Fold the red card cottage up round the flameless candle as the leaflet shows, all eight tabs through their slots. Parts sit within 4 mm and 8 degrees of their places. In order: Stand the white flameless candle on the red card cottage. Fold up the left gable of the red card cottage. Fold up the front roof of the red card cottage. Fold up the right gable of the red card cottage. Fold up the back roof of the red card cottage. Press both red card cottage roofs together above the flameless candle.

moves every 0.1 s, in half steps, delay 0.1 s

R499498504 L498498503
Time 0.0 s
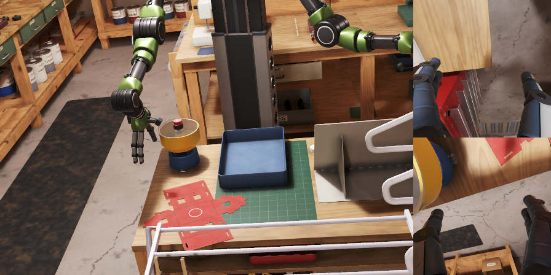C529 R411734675500600500470500405126t500425646i512574647m488574647e424648738 L661729704500600500530500595126t500575645i512426647m488426647e590672744

hold
hold
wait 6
R500496503497500500500t500501500i500499500m500499500 L497500500498498499500t500499500i500501500m500501500
R503496490490496500500t500509500i500491500m500491500 L492510494490488493500t500491500i500509500m500509500
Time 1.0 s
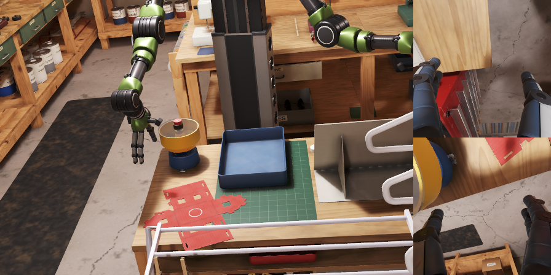C529 R411735675500600500470500405126t500425646i512574647m488574647e424647737 L661729704500600500530500595126t500575645i512426647m488426647e590672744

R507494470482494501500t500512500i500488500m500488500 L483522483479474488500t500488500i500512500m500512500
R514488443472488502500t500511500i500489500m500489500 L471532472467452481500t500489500i500511500m500511500
R521482424463484503500t500510499i500490499m500490499 L464538464458434477500t500489500i500511500m500511500
R525476414459480502500t500511500i500489500m500489500 L460534463453422476500t500489500i500511500m500511500
R529470415456478503500t500511500i500489500m500489500 L459526468452416478500t500489500i500511500m500511500
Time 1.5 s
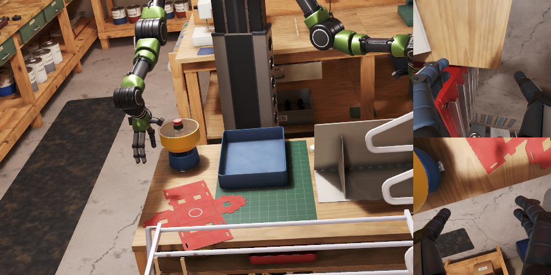C529 R413733666499599486475486404103t500439646i512559647m488559647e426649738 L657734699511598486508513599104t500561646i512440647m488440647e585676747

R532464422459478502500t500512500i500488500m500488500 L459512475453412483500t500489500i500511500m500511500
R536460430462478502500t500511500i500489500m500489500 L457504484455408487500t500489497i500511496m500511496
R539456437466478503500t500511500i500489500m500489500 L456494493459406492500t500489493i500511492m500511492
R540452442468478504500i500494500m500494500 L454488499460406498500t500488487i500513486m500513486
R544452450470476503500t500502500i500498500m500498500 L449482502462404505500t500491494i500504499m500504499
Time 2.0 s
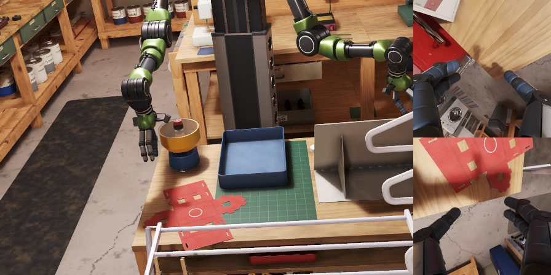C529 R421726649503591459491459409069t500456646i512542647m488542647e430653740 L649737693539588472454545576068t500543643i512459643m488459643e573683756

R545450458472476502500t500507499i500495499m500495499 L444478506466404510500t500489497i500507499m500507499
R547448465474476501500t500517497i500486498m500486498 L436472510468404516500t500497494i500503494m500503494
R550448472479476502500t500505500i500496500m500496500 L429468513472406522500t500495498i500505497m500505497
R553450482482476501500t500495501i500503501m500503501 L420462511474406528500t500503497i500497497m500497497
R553448489483476503500 L411458510477408535500t500500499i500500499m500500499
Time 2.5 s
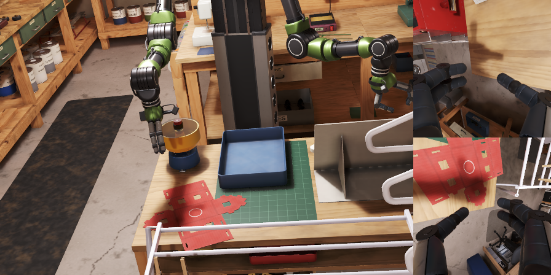C529 R431715639510582443506443418044t500470644i512531646m488531646e435657742 L638733694550585483417553516045t500531633i512469634m488469634e565687763

R556450498486476502500t500494500i500504500m500504500 L400450509479408542500t500491495i500507497m500507497
R555450506489474502500 L391442507483410547500t500501500i500500499m500500499
R557452514493474503500 L379432503487414555500t500493495i500506496m500506496
R556454521496474502500 L373424502491420560500t500506499i500497498m500497498
R548462525499478502500 L383426501494436555500t500504499
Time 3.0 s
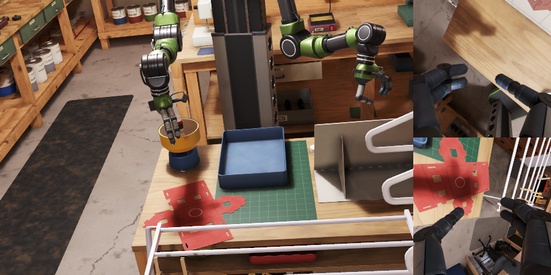C529 R443705638519576438522436427060t500461645i512538647m488538647e439660745 L616722695530595498416525452040t500528630i512471632m488471632e560689767

R540470524500482500500 L406436501496452546500
R523482516 L440456501498470530500
R510490510
hold
hold
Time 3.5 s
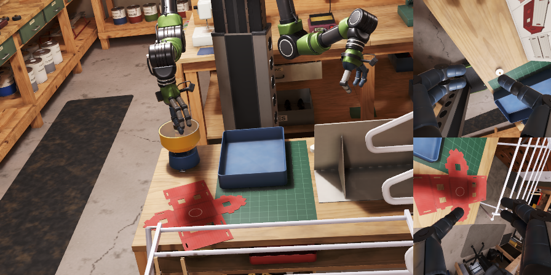C529 R450699641526576441530435430060t500461645i512538647m488538647e442662747 L598711694501600500433500425046t500532629i512469631m488469631e558689768

hold
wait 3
R498498506 L498498506
hold
hold
R496496505 L498496503
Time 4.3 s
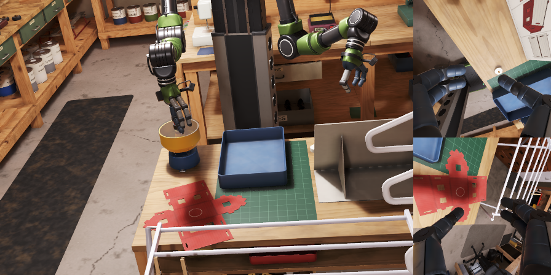C529 R451699642526576441530435430060t500461645i512538647m488538647e442663747 L598711694500600500434500425046t500532629i512469631m488469631e558689768

hold
R498498503
hold
B501497501
B505489504
B510476508
